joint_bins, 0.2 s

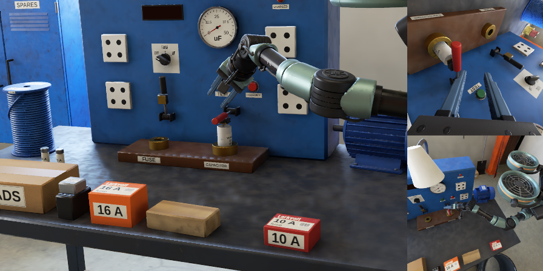R joints 30 98 82 61 96 50 -131, 338 -661 186, 8 -78 -62, 55 -48 68, 36. Torso joints 432. Camera 969 866 541, -34 -90 -27, -93 37 -5

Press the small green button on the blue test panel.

143 130 133 117 145 112 112 6 128
